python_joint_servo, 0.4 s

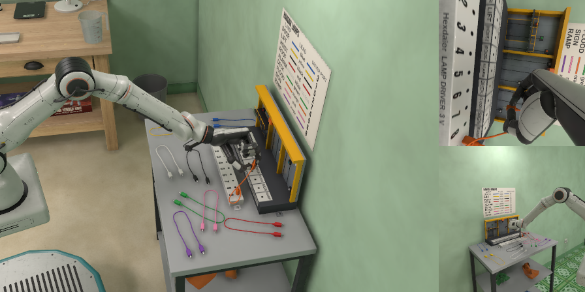R joints 5 49 85 59 -36 -92, 879 -215 909, 30 -81 -51, 95 29 11, 0, tips 25 51 154, 27 79 157, 10 64 89, -14 61 79, -31 60 72. Torso joints 510. Base. Camera 182 -1205 2033, 37 66 -65, 89 -45 4
arm.servo_j([0.093, 0.854, 1.476, 1.022, -0.635, -1.601])
arm.gripper.move(0.000)
arm.move_thumb(0.025, 0.051, 0.154)
arm.move_index(0.027, 0.079, 0.157)
arm.move_middle(0.010, 0.064, 0.089)
arm.move_ring(-0.014, 0.061, 0.079)
arm.move_little(-0.031, 0.060, 0.072)
torso.move(0.510)
base.move(0.000, 0.000, 0.000)

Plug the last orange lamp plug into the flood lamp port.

arm.servo_j([0.087, 0.901, 1.379, 1.155, -0.608, -1.771])
arm.move_thumb(0.027, 0.064, 0.148)
arm.move_index(0.029, 0.065, 0.149)
arm.move_middle(0.010, 0.063, 0.089)
arm.move_ring(-0.015, 0.061, 0.079)
arm.move_little(-0.030, 0.059, 0.072)
